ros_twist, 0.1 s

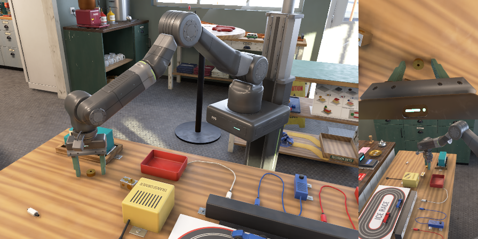R 763 -50 15, 0 0 -100, 86 -51 0, 65. Base. Camera 1031 675 547, -59 -68 -43, -76 65 2

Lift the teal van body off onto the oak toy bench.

twist: {linear: {x: 0.000, y: 0.000, z: 0.000}, angular: {x: 0.00, y: 0.00, z: 0.00}}
gripper: {position: 0.075}
cmd_vel: {linear: {x: 0.000, y: 0.000}, angular: {z: 0.00}}
